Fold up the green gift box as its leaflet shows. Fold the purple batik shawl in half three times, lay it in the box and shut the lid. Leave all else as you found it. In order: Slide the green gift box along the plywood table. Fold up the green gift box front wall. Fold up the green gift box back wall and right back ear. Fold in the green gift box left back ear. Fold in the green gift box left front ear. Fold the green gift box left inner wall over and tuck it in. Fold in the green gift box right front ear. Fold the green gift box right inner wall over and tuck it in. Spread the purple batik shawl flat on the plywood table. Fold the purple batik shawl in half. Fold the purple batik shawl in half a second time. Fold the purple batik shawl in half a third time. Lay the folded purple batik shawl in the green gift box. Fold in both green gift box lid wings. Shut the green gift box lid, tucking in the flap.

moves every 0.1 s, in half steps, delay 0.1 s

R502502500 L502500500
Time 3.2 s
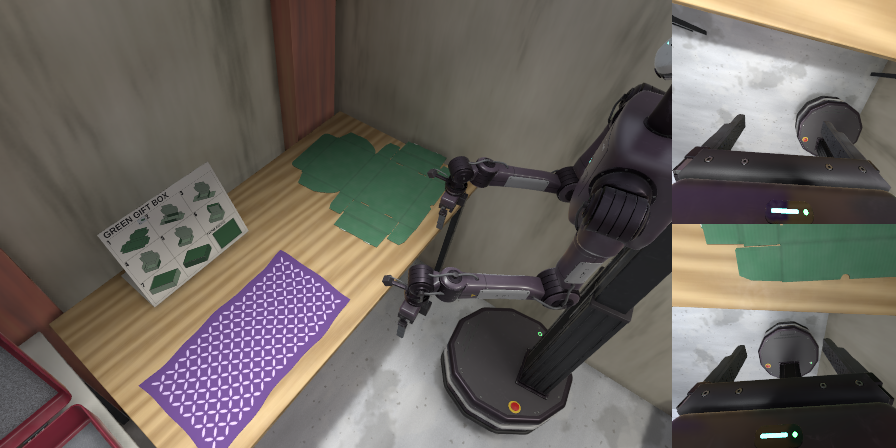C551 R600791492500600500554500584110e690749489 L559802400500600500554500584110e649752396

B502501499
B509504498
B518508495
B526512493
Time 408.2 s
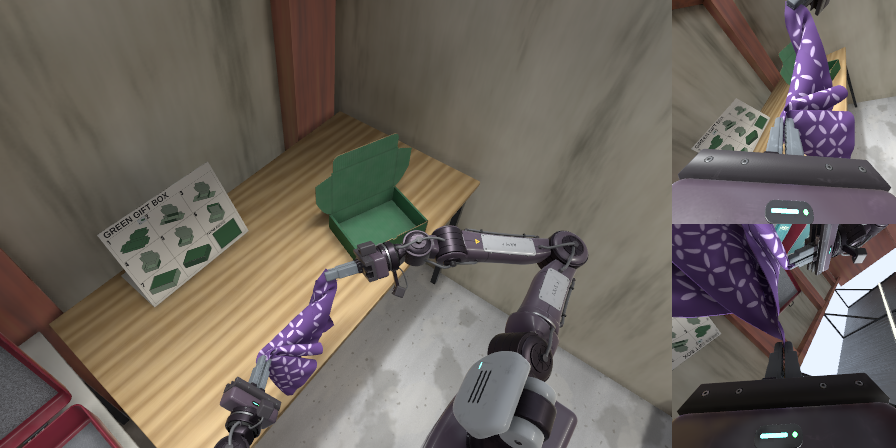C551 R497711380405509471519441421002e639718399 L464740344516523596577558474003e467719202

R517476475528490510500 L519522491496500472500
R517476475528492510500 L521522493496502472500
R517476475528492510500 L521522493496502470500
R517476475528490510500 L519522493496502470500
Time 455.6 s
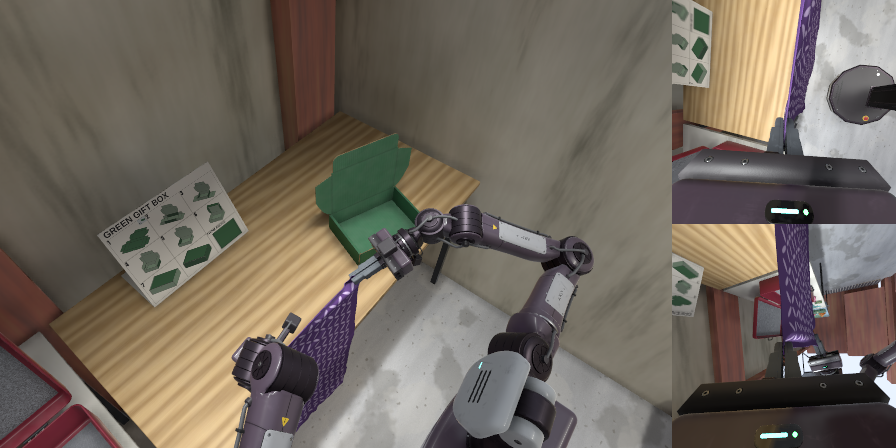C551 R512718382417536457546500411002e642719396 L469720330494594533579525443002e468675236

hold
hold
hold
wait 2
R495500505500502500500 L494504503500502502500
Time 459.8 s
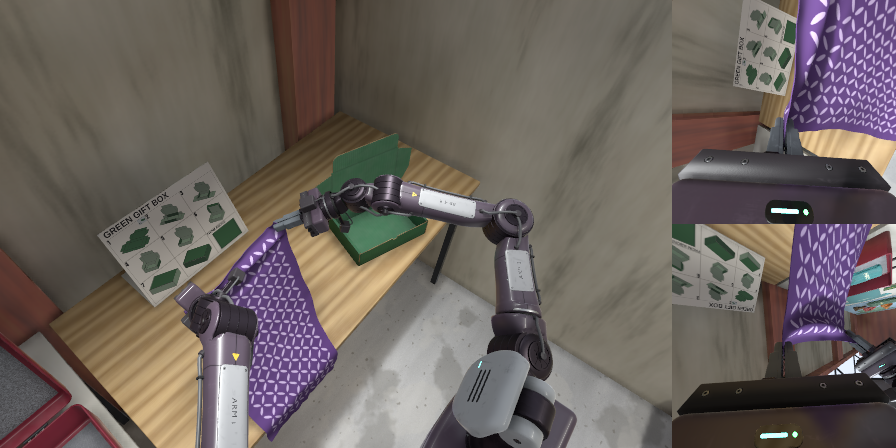C551 R465716420408538487514500401002e603699408 L425720368459573555565566462002e466675257

hold
hold
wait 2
R500496500 L500500498
R496494503 L498498500
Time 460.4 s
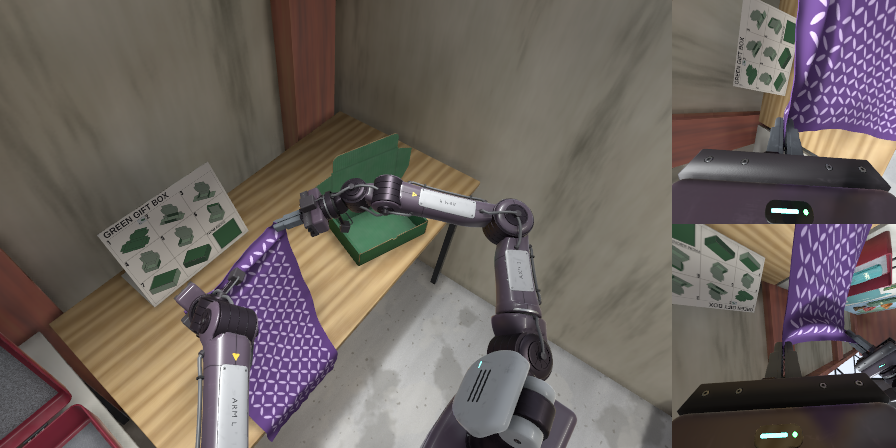C551 R465716420408538487514500401002e602699408 L425720368459573555565566462002e466675257

R492488503 L494496503502500502500
R489484506500500502500 L492496503
R485480510 L491494505502498502500
R483478510 L491492507502498502500
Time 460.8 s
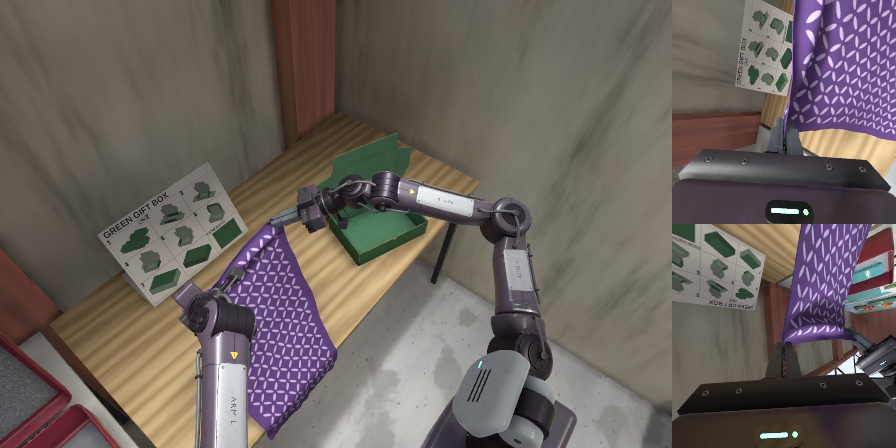C551 R463714421408537487514500401002e600698408 L424719369458572555565566463002e466675257

R483476510 L489490508505500503500
R483476510 L489492506
R485478510 L491492505502498502500
R489480508 L493494505502498502500
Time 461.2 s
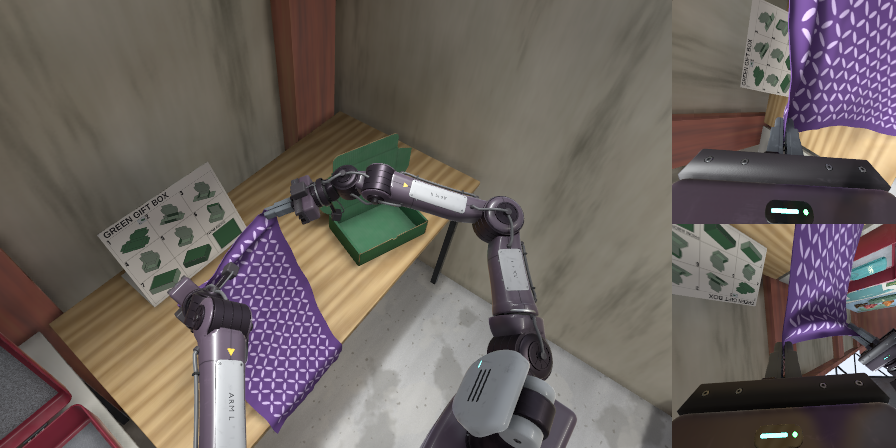C551 R459709424408537487514500401002e595696407 L421717371457570557564568464002e466675259

R493486505 L496496503
R496492503 L498498500
hold
L500500498
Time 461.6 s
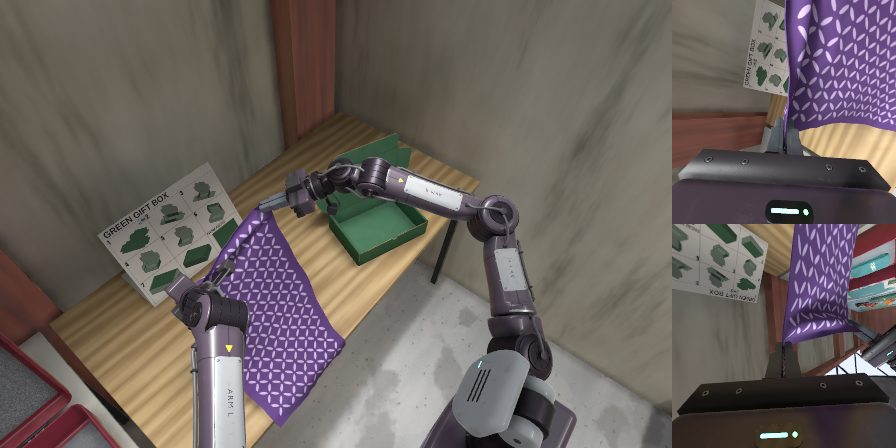C551 R457705426408537487514500401002e592694406 L420716372456569557564569466002e466675260

R502500500
L502500498
hold
hold
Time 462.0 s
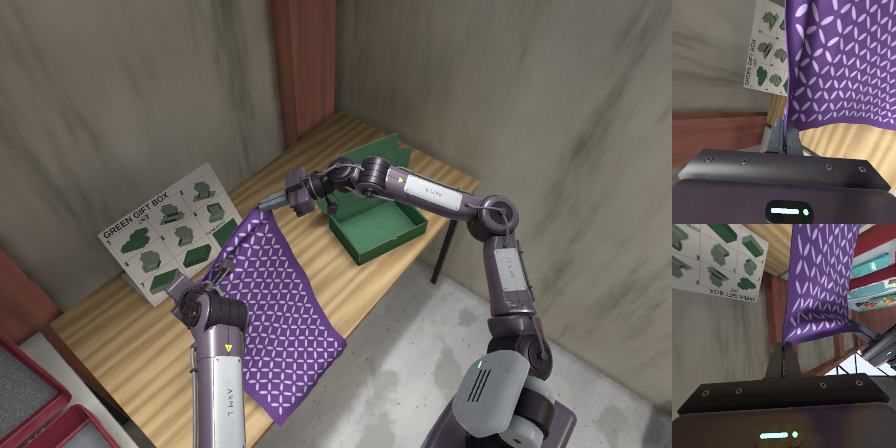C551 R457705426408537487514500401002e592694406 L420716372456569557564569466002e466676260

hold
hold
hold
hold
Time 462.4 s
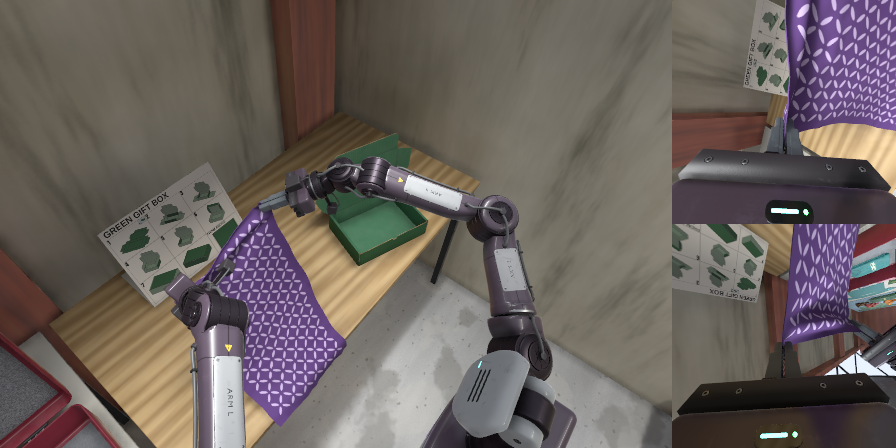C551 R457705426408537487514500401002e592694406 L420716372456569557564569465002e466675260

hold
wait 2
R500496498
R496492501 L504502499
R494488501 L504504501500500502500
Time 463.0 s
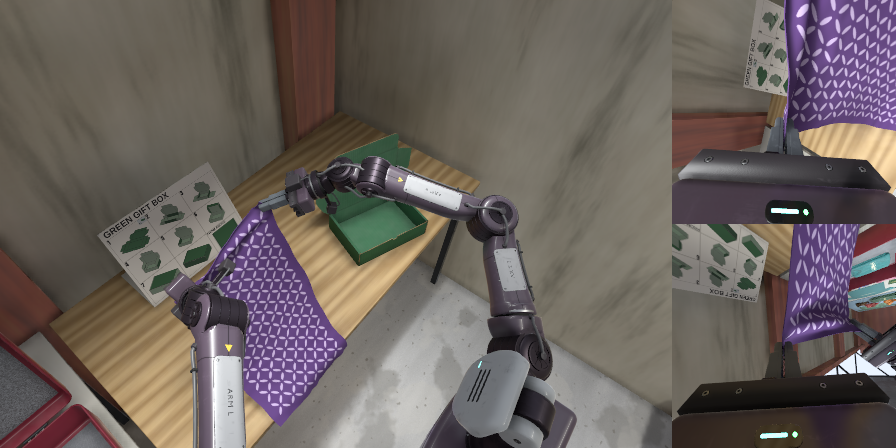C551 R456705426408537487514500401002e592694406 L420716372456569557564569466002e466675260

R494486501 L504504501
R494488501 L504502499
R496492501 L504502499
hold
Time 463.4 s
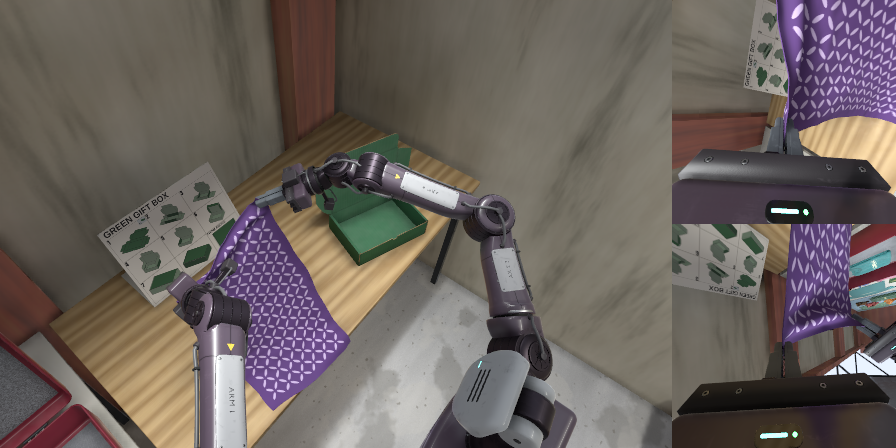C551 R455702427408537487514500401002e589693405 L421717373455569557563569465002e466676261

R500498498
hold
hold
hold
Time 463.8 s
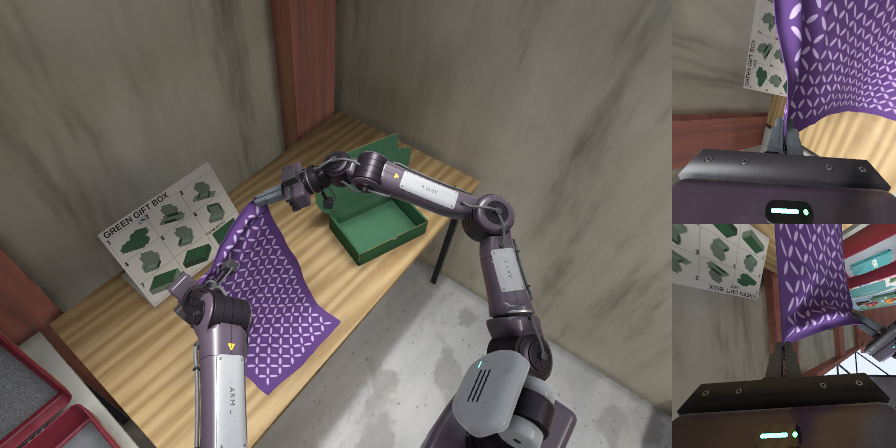C551 R454702427408537487514500401002e589692405 L421717373455569557563569465002e466676261

hold
R504500497 L504500497
R505500495 L505500495 B502500500
R509500491 L507500491 B504500500
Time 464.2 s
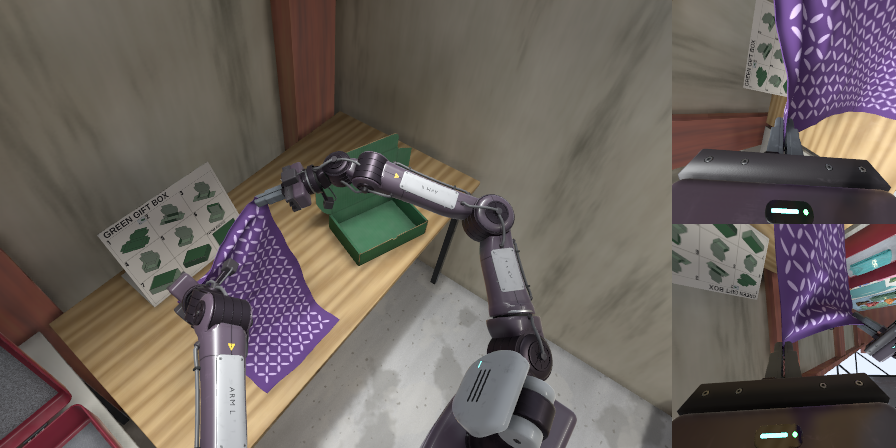C551 R455702427408537487514500401002e589692405 L421717373455569557563569465002e466676261

R511502488 L511502488 B506500500
R512502488 L514502488e505494489 B508500500
R518500485 L516500486 B511500500
R520500483 L520502483 B512500500
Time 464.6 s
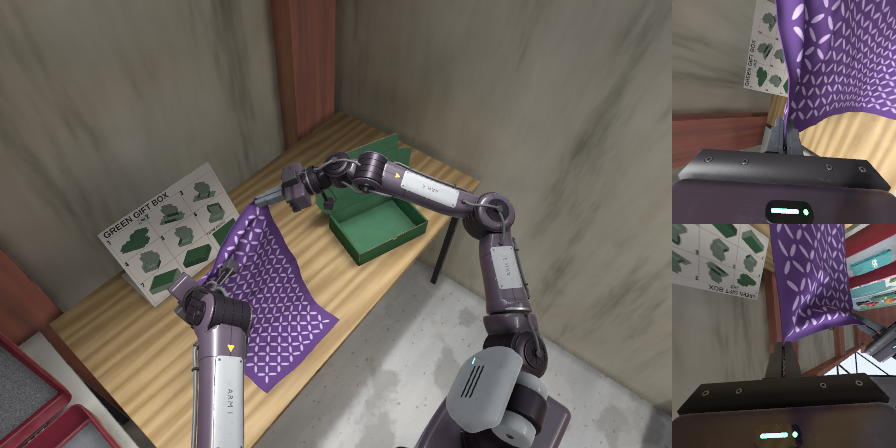C551 R455702427408537487514500401002e590693407 L421717373455569557563569466002e465675260

R520500483 L522500483 B513500500
R524502481 L522500481 B514500500
R525500478 L523500479 B515500500
R523500479 L523502479 B515500500
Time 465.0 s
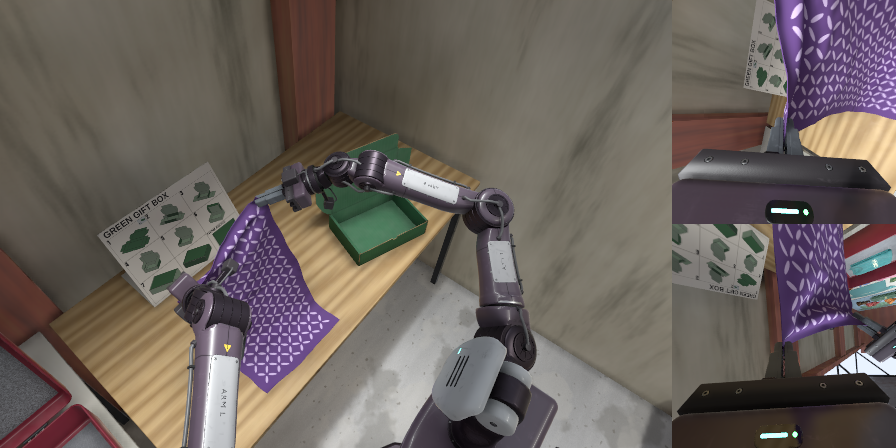C551 R455702427408537487514500401002e590694411 L421717373455569557563569466002e460674260

R523500479e524496497 L525502478 B515500500
R523500479 L525500478 B515500500
R523500479 L523500479 B515500500
R522502481 L520500481 B513500500
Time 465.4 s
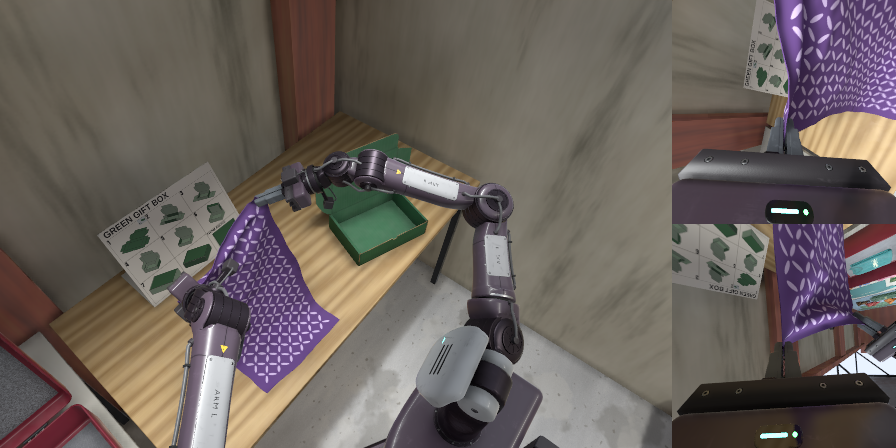C551 R455701427408537487514500401002e591694415 L421716373455569557563569466002e455674259

R520502483 L518502483e504494487 B512500500
R518500483 L518500485 B511500501
R516500486 L516500486 B509500501
R511502488 L511502488 B506500500
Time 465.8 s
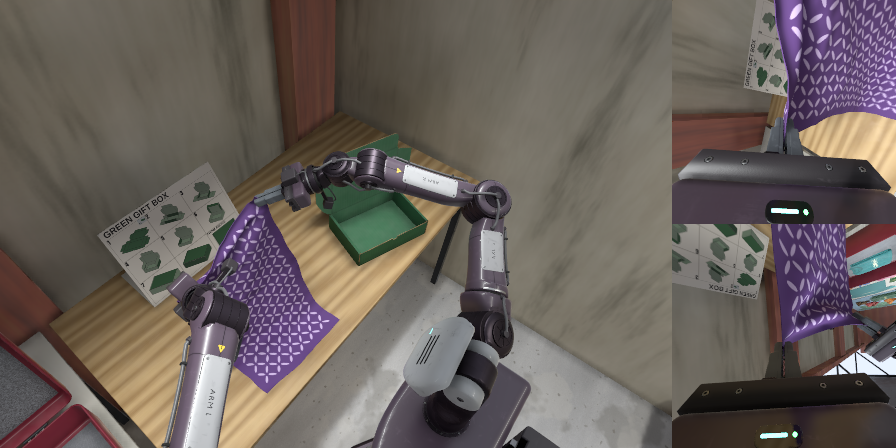C551 R454702427408537487514500401002e591695419 L420716373455569557563569466002e451673260

R509500493 L509502491 B504500499
B503500500
hold
R500500498
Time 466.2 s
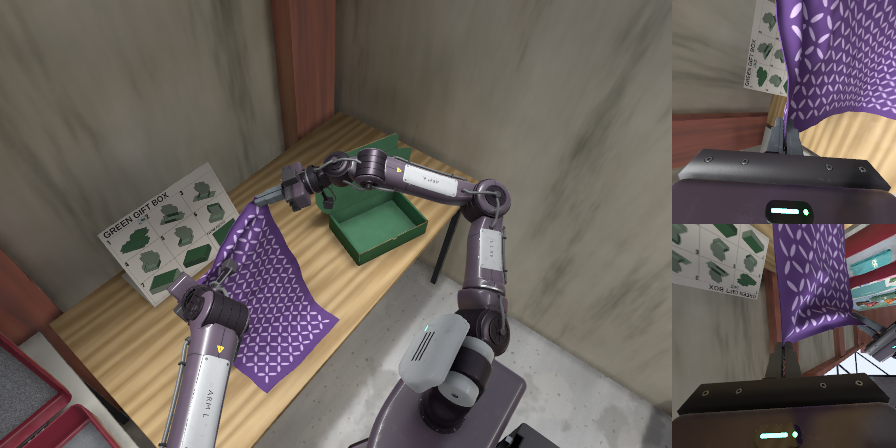C551 R454702427408537487514500401002e591695420 L420717373455569557563569466002e450673260

hold
L502500498
hold
hold
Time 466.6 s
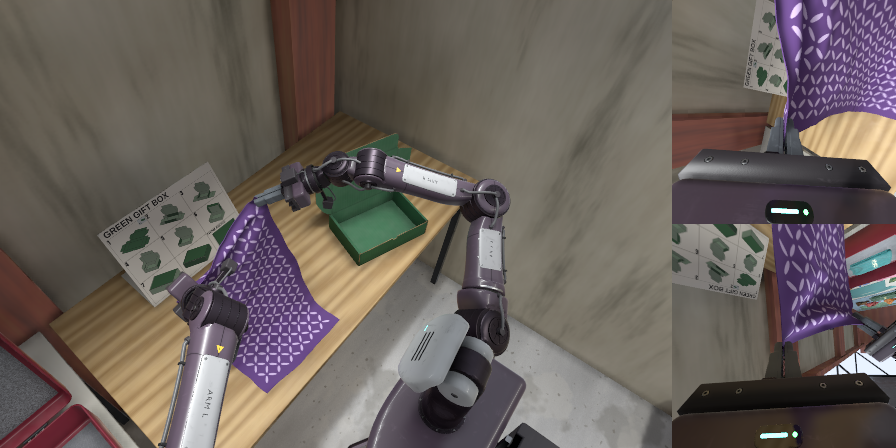C551 R454702427408537487514500401002e591695420 L420717373455569557563569466002e450673260

hold
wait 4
R500508502 L500506502
R499516508 L497510508
R498522514500502500500 L496516513
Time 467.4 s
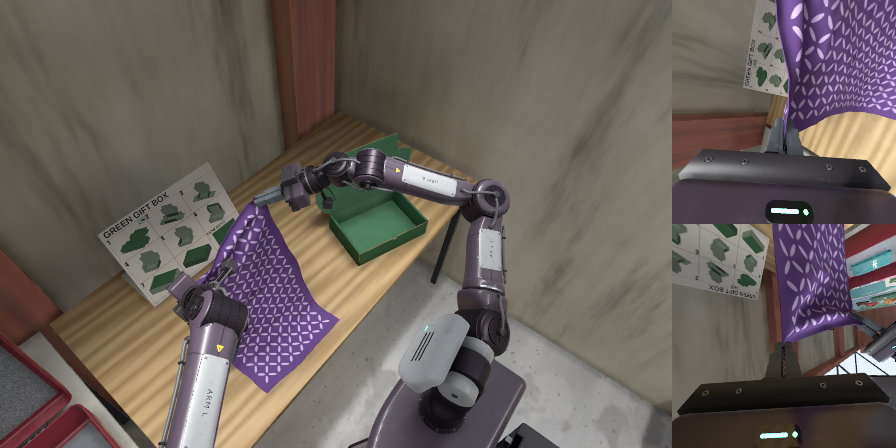C551 R454703428408537487514500401002e591695420 L420717374455569557563569466002e450674260

R498526516 L494518517502500502500
R498530516500502502500 L495520519
R497534519 L493524519502500502500
R495536523500502500500 L493526523
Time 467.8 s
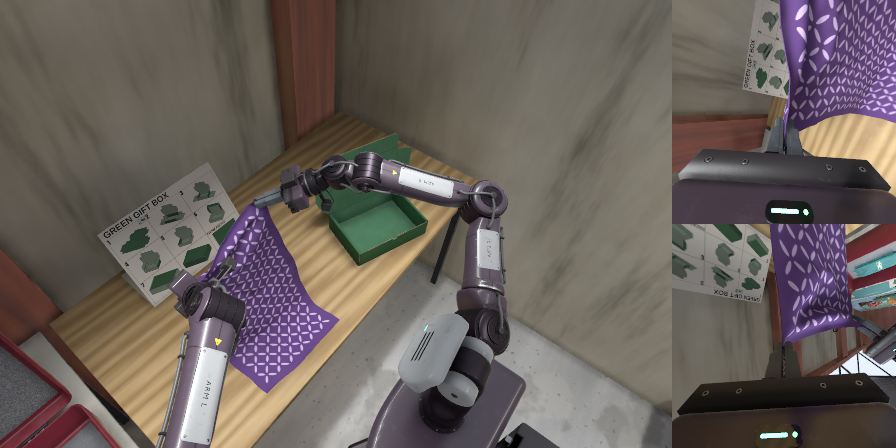C551 R453709432408537488513500401002e591698421 L418721378455568557563570466002e449675264

R495540525500502500500 L489530526502498502500
R493542525500504502500 L489532526
R494544527 L490532528503500504500
R494546527 L490532528
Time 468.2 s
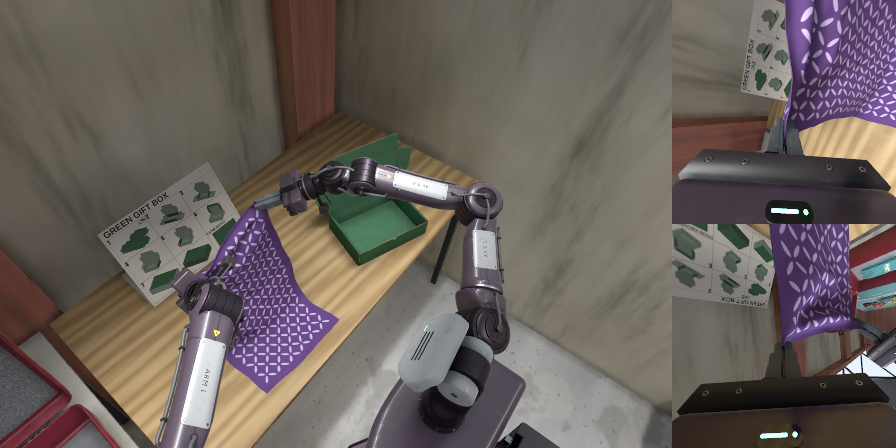C551 R451718438407536490511500401002e589701422 L416728384454567558563571467002e447677269

R492546527500502500500 L488534528502500502500e498510531
R490546528500504500500 L485536526502498502500
R487546526 L487536526503498504500
R487544526500504502500 L487538524503500504500
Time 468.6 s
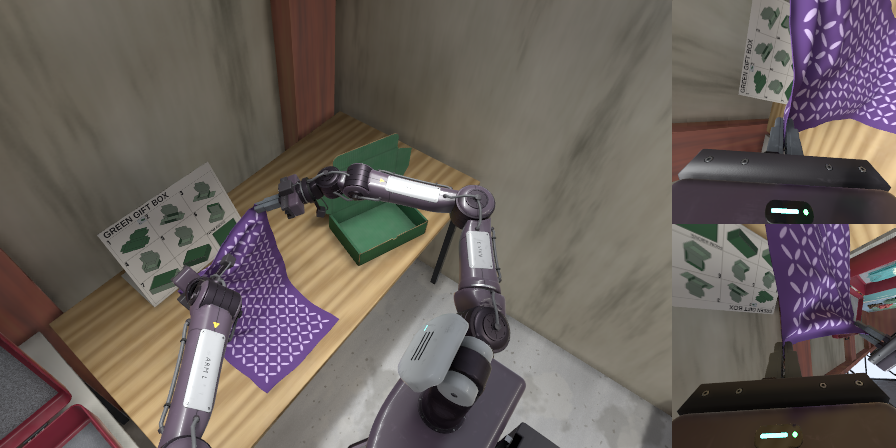C551 R448729445407536491509500400002e585705424 L412737392452566558561573469002e446681277

R489542526e480512505 L485536524505500503500
R489542524500504502500e478508503 L487534524
R489540522 L489534522502500502500
R489538522 L489534520503500504500
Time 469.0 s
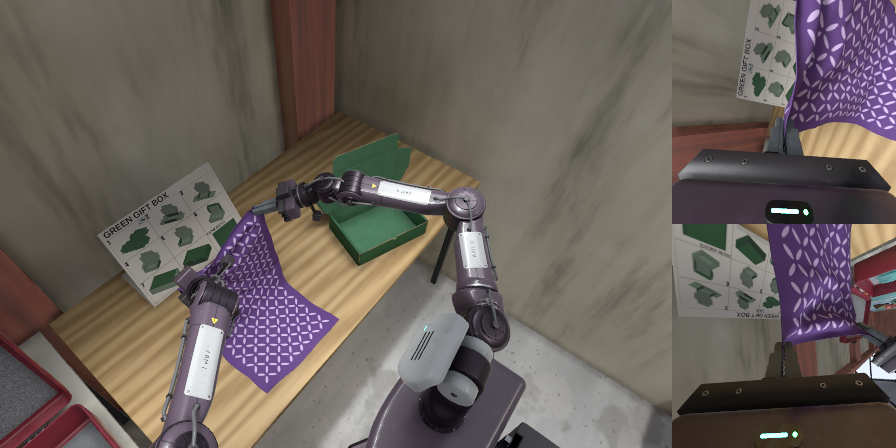C551 R445738451407535493507500400002e581708425 L409745398451564559560574470002e444685283

R489534520500504500500 L487530520
R490532517 L488530516502498502500
R490530517 L490528514502498502500
R490528514502502502500 L492524513503500504500e501510520
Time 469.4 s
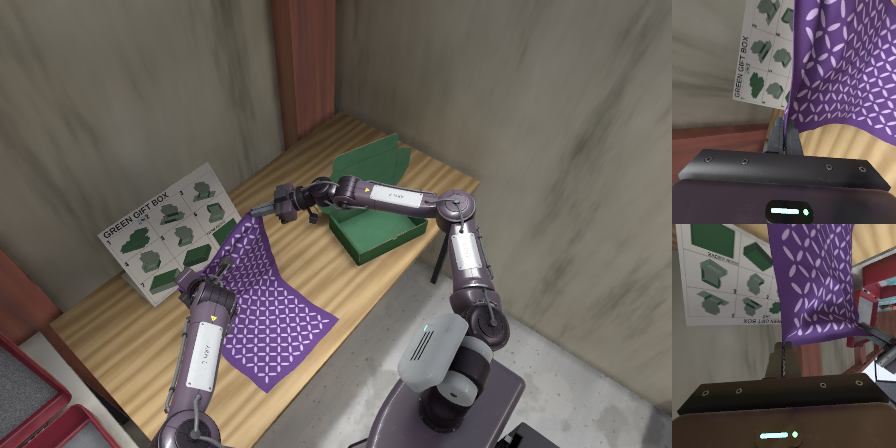C551 R443745455407535495505500400002e578710425 L406751401449562560559575471002e444688286

R491524511 L491522511
R493520509 L493518507502500502500
R493518507500502500500 L495518507502500502500
R495512507 L495514505
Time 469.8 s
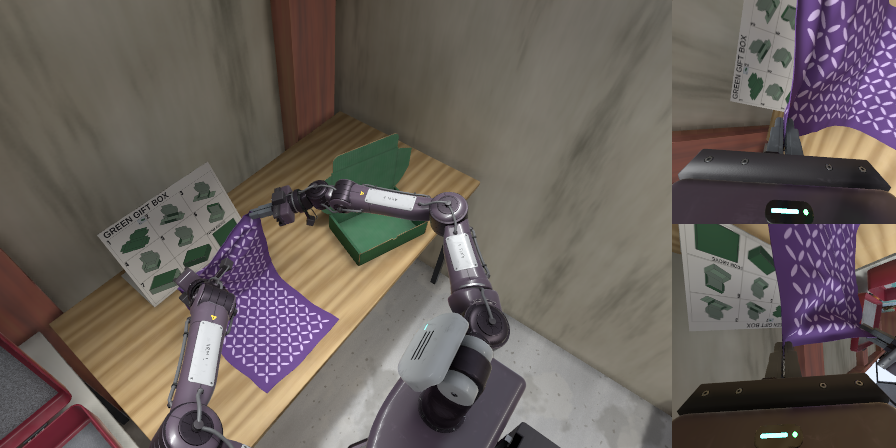C551 R441750458406535496504500400002e574712425 L404755404449561560558577472002e444691290

R497510505 L497510505
R498506502 L498506500
hold
hold
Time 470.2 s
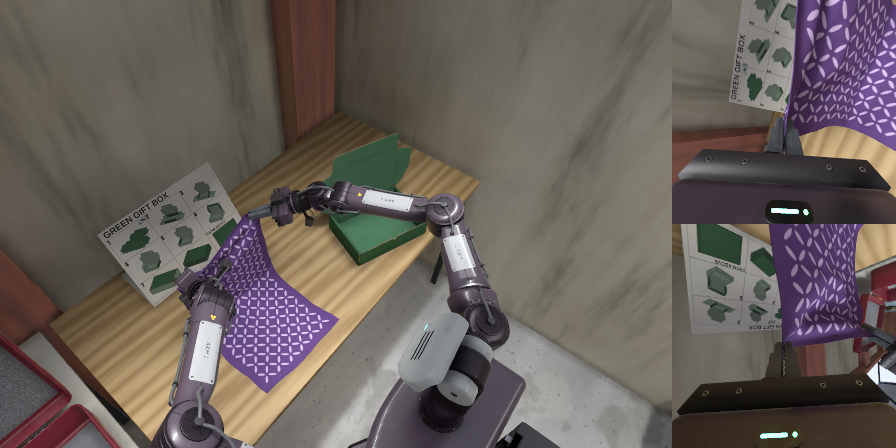C551 R440752460406534497504500400002e572713425 L403757406448560561558577472002e444692291

hold
hold
hold
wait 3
R507506493 L505506493
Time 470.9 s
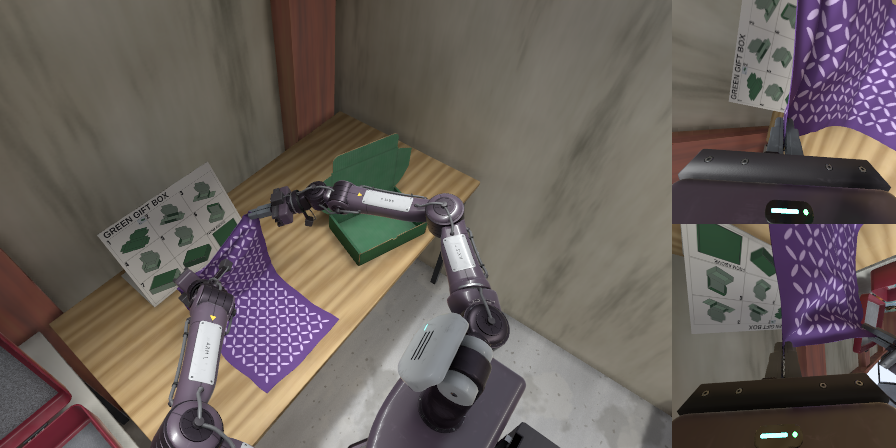C551 R440752460406534497504500400002e572713425 L403757405448560561558577472002e444692291

R512512488502498500500 L511512490
R516516486504498497500 L514514488
R518518485504498497500 L514516486
R522522481506496497500 L518520483
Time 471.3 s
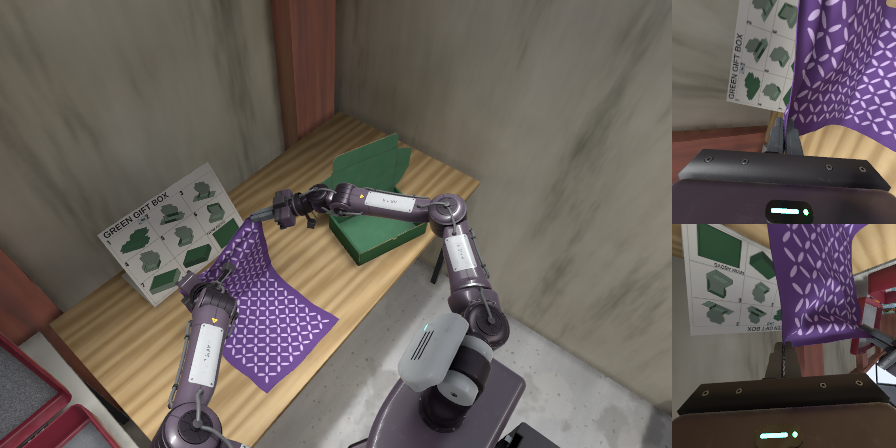C551 R442754458406535496505502400002e575714425 L405759404448560561558577473002e443693290

R523526479506494497500 L520522481500500498500
R525526478505494495500 L521524479
R527530476507494495500 L523528479498500498500e499500496
R529532474507494495500 L525530478
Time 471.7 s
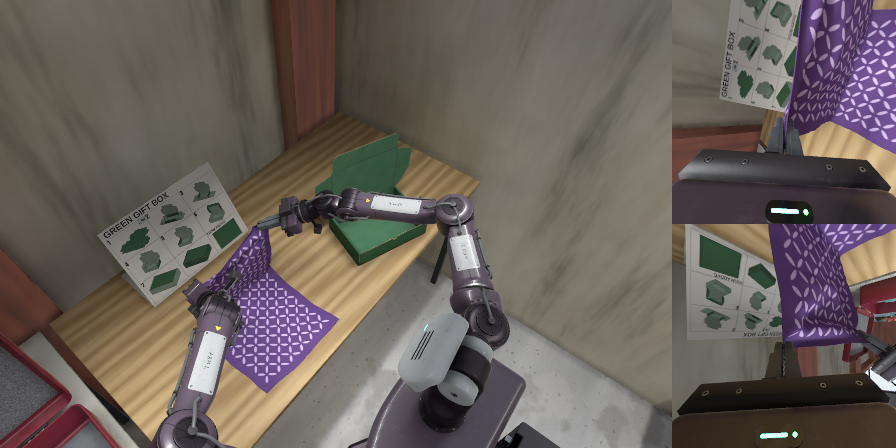C551 R448760453408538494509506401002e581714426 L410765400449561560559576472002e442693288

R531534474507494495500 L529530478
R533536473507494495500 L529534474500500498500
R534540469507492495500 L528536472498500498500
R536540469509492495500 L529538474498500498500
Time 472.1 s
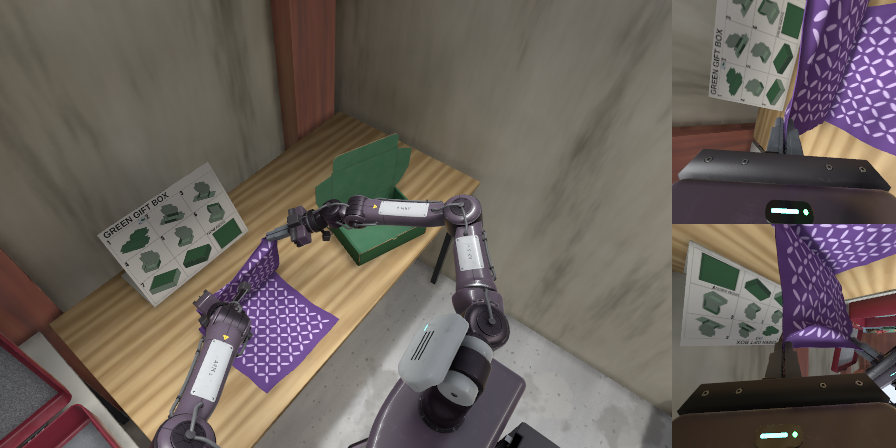C551 R455768448410542492514511402002e586715425 L416772395450563560559575471002e440695286

R536542471509492495500 L531540474e496508499
R536544469509492495500 L532540471500500498500e496508499
R536544467509492495500 L532540471498500498500e496510499
R536544467511490494500 L532542471498500498500e496514499
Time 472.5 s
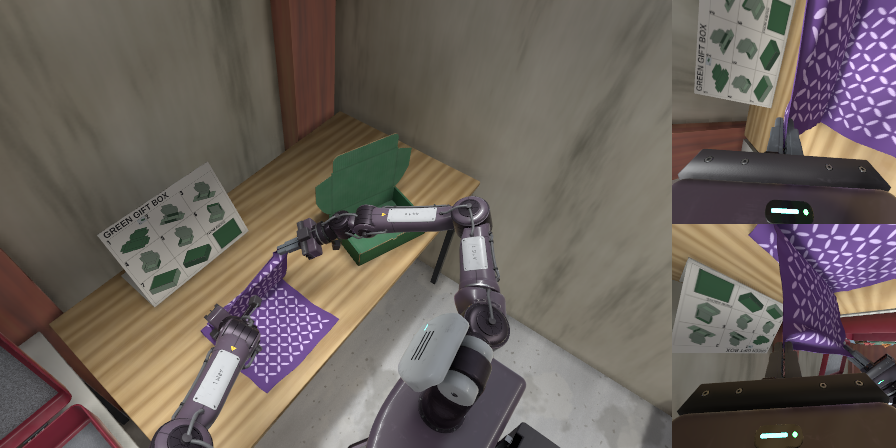C551 R462777441412546490520518404002e592716425 L423780389451564559560574470002e439697285

R536544469511490494500 L533542473500500498500
R536544471509490495500 L533542473500500498500e487534492
R536546469509490495500e520514495 L530542472498502498500e484540490
R536544469512488496500e520518495 L530542472e491528495
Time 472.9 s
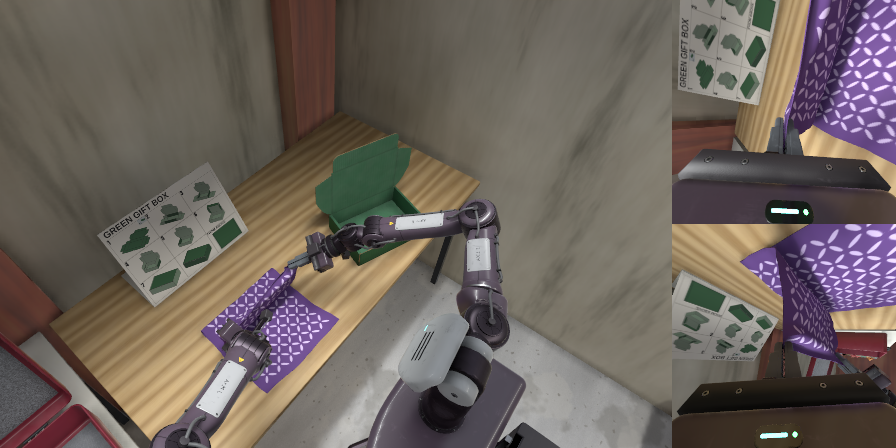C551 R469786436414550488527523407002e595718424 L429788384452565558561573470002e438701284

R534544471512488496500e520520495 L531542474500500498500e496520503
R534542471510488497500 L531542476500500498500e497520505
R533542473510490497500 L529540476e497520505
R531540474510490497500 L525538474498500498500
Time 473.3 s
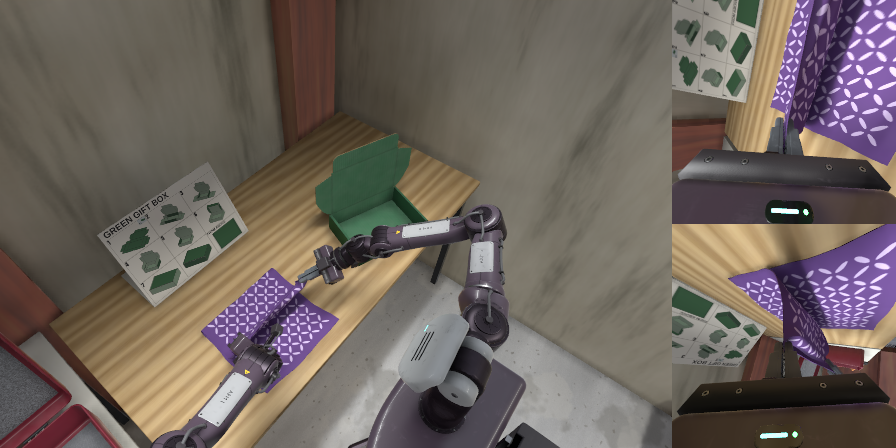C551 R477795430417554484536530412002e600721423 L436797379453566558562572468002e436707283

R529540474510490497500 L527538476e496528499
R527538476510490497500e512516496 L525536478e495534491
R525534478510490497500 L521532479500500500500e495532491
R524532481508492497500 L520530481e500520498
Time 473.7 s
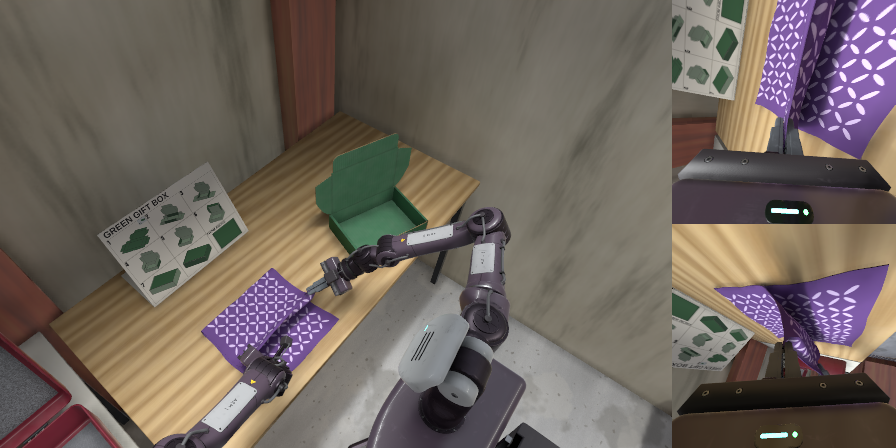C551 R483804424420557482543535417002e602724422 L442806374454567557563571468002e435713283

R522530481508492497500 L520530483500500498500
R522528483508492497500 L518528483
R518524483506494497500 L516524484e499520496
R516522486506494497500 L514522486498500500500e497528492
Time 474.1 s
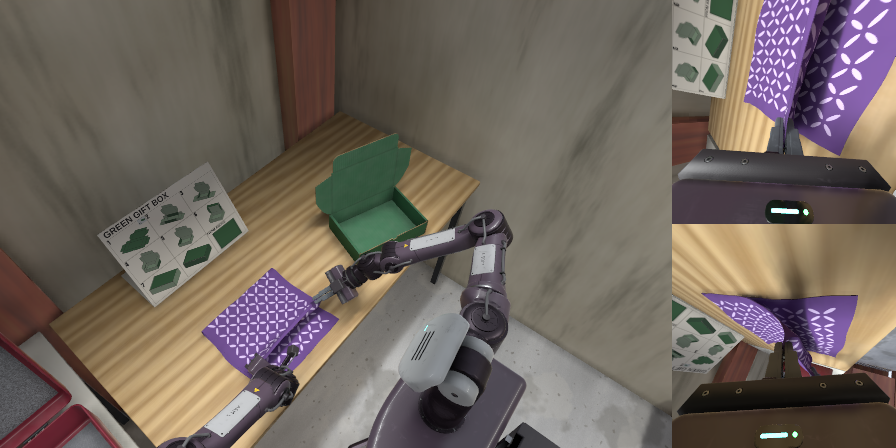C551 R489811420422560481550539423002e604725422 L446812370454568557563570467002e435718283

R514520488506494499500 L512518488e497526492
R511516490504496499500 L509516491
R509514493 L507512493
R507508495502498500500 L505508493
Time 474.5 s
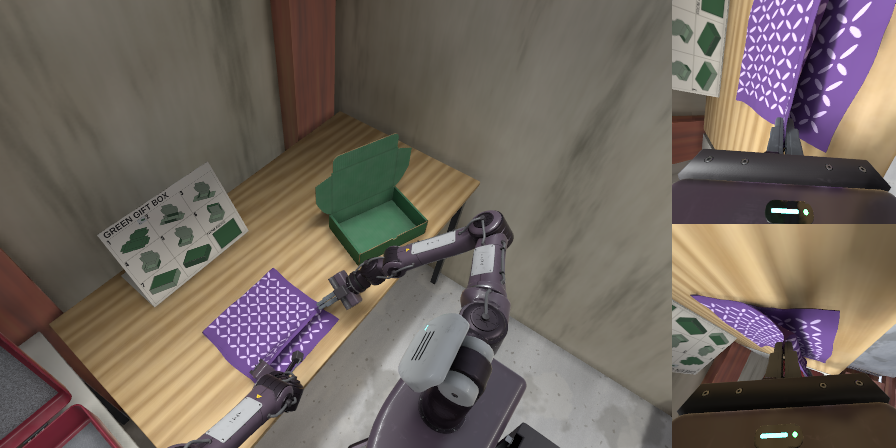C551 R491815418423561480552541426002e604726422 L449816368454569557563570467002e435722282

hold
hold
hold
R503506495 L503504495500500498500
R507512493 L507510491
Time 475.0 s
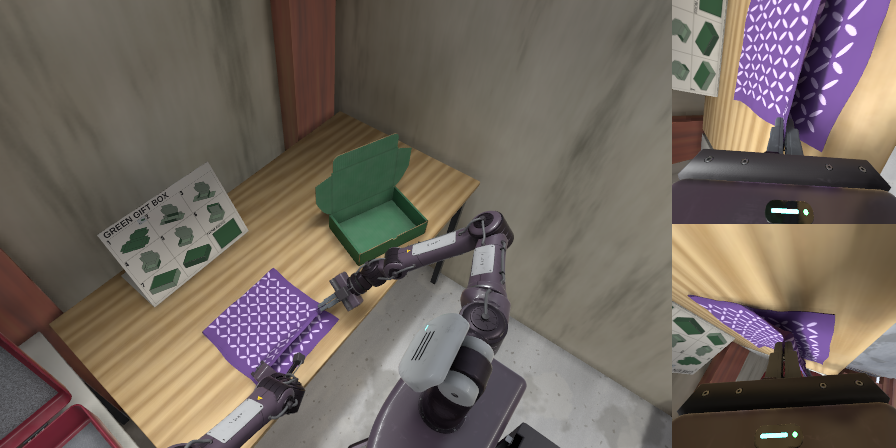C551 R492816418423561480553542426002e604726422 L449817368454569557563570467002e435722282

R513518490 L510516486500502500500
R514520488502500498500 L512520486
R516524488 L514520486
R516524488e509516495 L514520484e497518496
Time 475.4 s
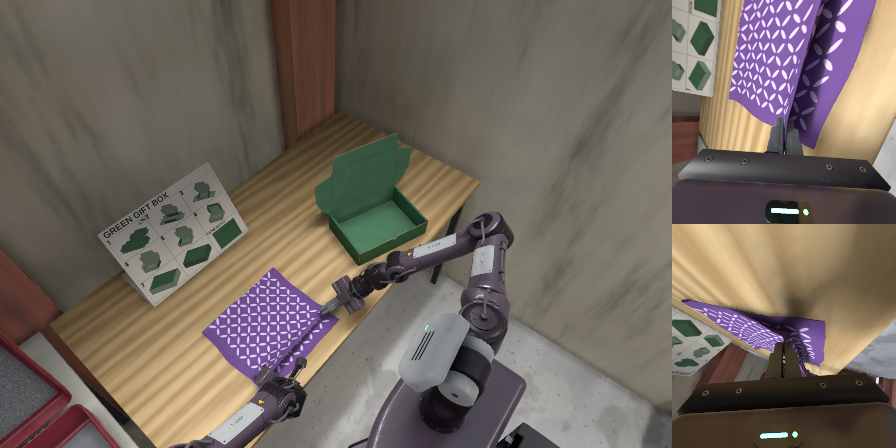C551 R494819416424562480553542426002e604727422 L451820366456569557564569466002e435723283

R515518490 L512518486e499522490
R511512492 L507512489500500500500e497514490
R506508497 L503506494
hold
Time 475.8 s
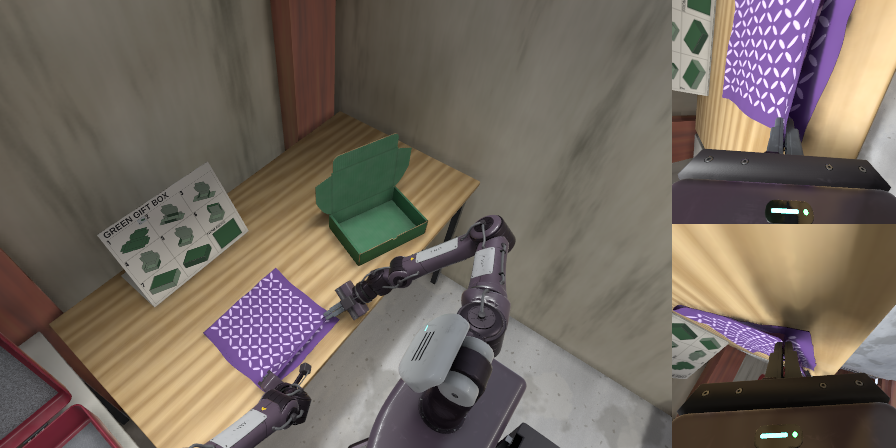C551 R496823413424562480553542426002e605729421 L454823364456569557564569466002e435726281

hold
hold
R502500500502500500514 L498500498500500500514
hold
hold
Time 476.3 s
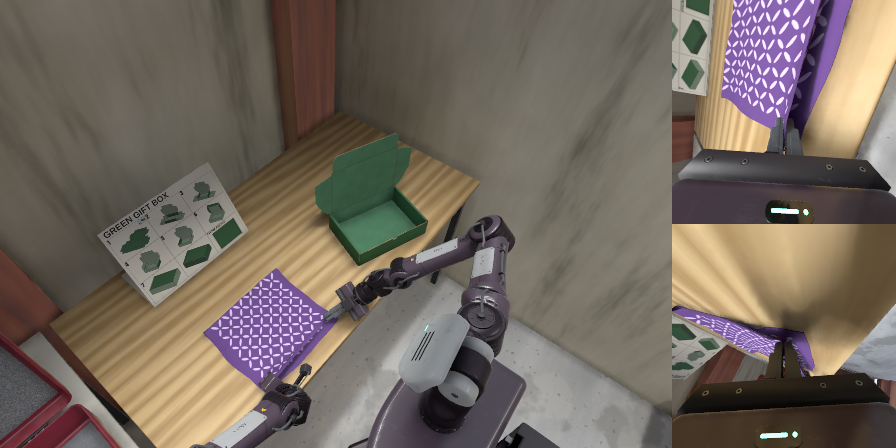C551 R497824413424562480554542427002e605729421 L454824363456569557564569466002e435727281

hold
hold
hold
R500498500498502500500 L502500498
R504494499 L503496495498500498500
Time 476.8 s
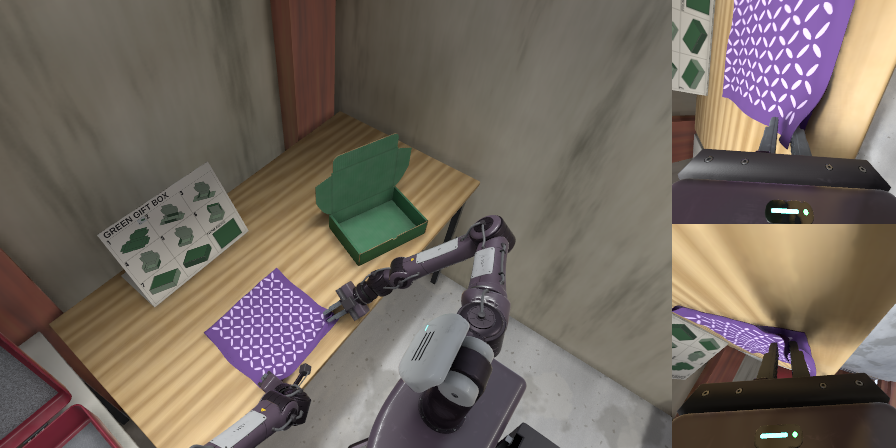C551 R497824414424562480554542427016e606729421 L454824363456569557564569466016e434726281

R508490499495506497500 L505490493
R512486498493508495500 L505486493497500496500
R514482500491510493500 L507482491497502496500
R516478502491512491500 L507478489495502497500
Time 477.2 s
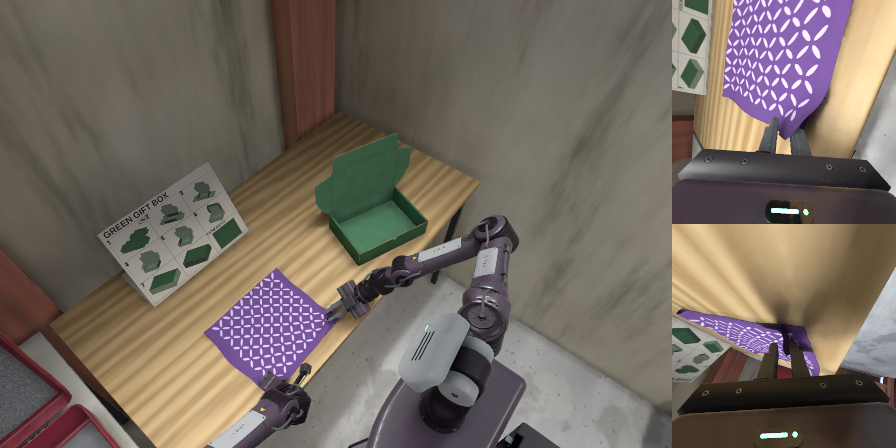C551 R498821414425563481551538423016e608728420 L455821363457571556565567464016e434726279

R516478502491514493500 L507478489495500495500
R516480502489512493500 L507482489495500495500
R512484502491510495500 L507484491
R508490501495506497500 L503488494498500498500
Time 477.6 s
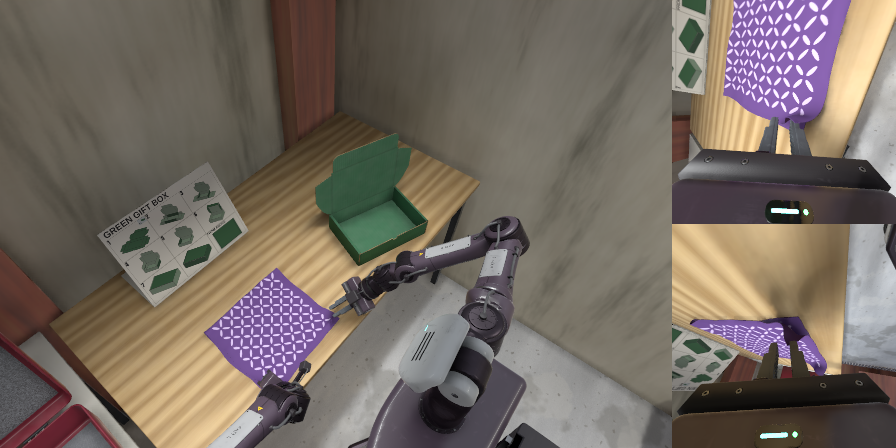C551 R502816415427566483545529416016e614726418 L456817360460574554567564462016e433726275

R506496499497504496500 L501494496
R502498498
hold
hold
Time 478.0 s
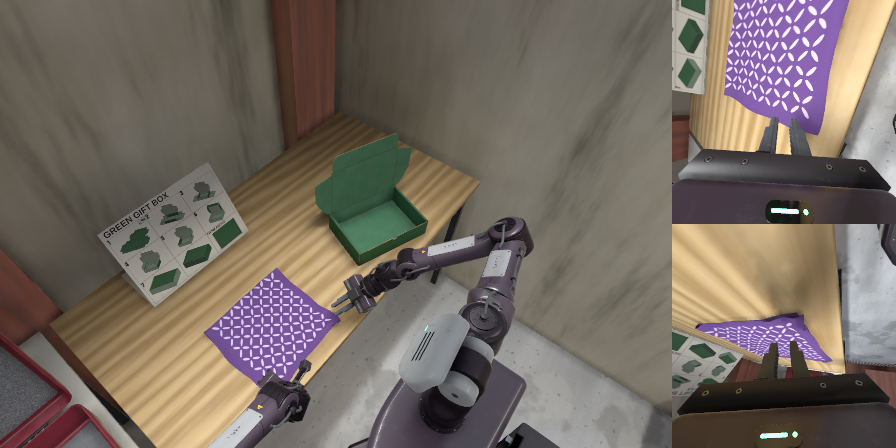C551 R503815415428567484543526413016e615725417 L456815360461575553567563461016e433725274

R489502495496504499500 L499502508
R479502491492510497500 L496504517
R474504487490514497500 L493504521500502498500
R472504486487516496500 L491504525
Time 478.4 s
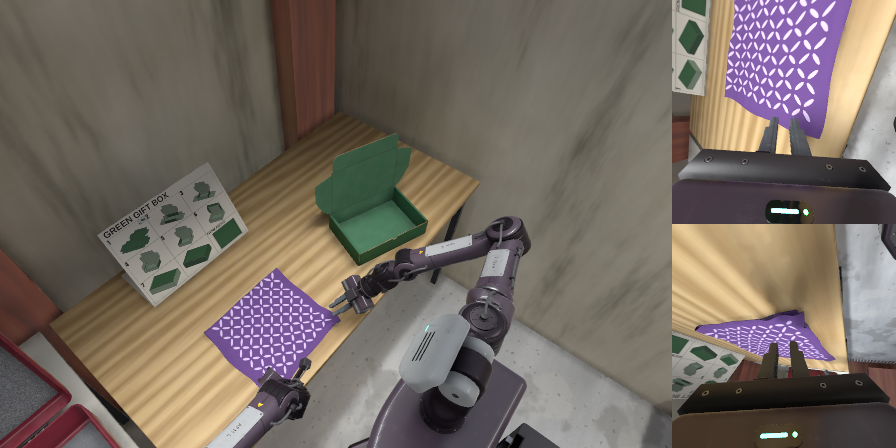C551 R501815414428567484540522411016e613726418 L456815362461575553567563461016e433726275

R470506486487518496500 L492504527
R468508488485522496500 L493508525e508498525
R468508488483524494500 L493508525498500498500e503500524
R472510488483524494500 L493508523e504506518
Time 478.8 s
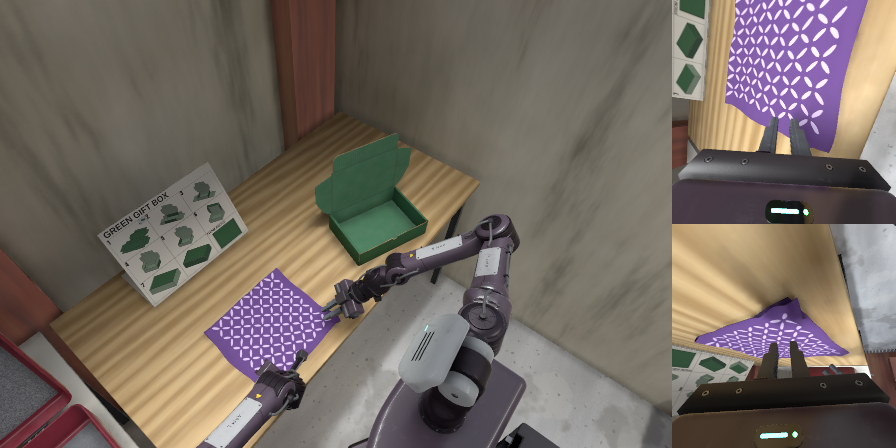C551 R494816412428568488527511404016e607727420 L454816368462576553568562460016e434726279

R478512489483524494500 L495510519e504506516
R483512492483524494500 L496512515e504504514
R489512495483524494500 L499512508500502498500e503502508
R495512497483522494500 L500514502
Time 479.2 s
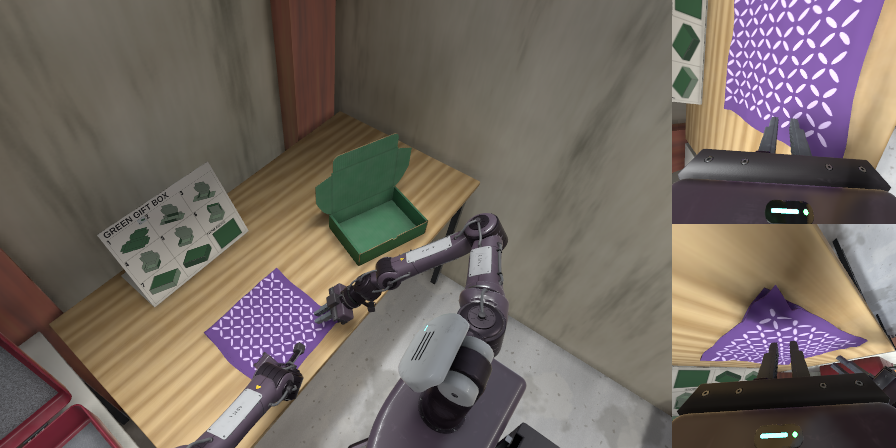C551 R488818410430570491509497400016e601729422 L452818373463577552568561459016e435727283

R500514498485520494500 L500514500
R500514498487518496500 L500512500
R502516498487516496500 L500514498
R502514498487516496500e488498504 L499514496
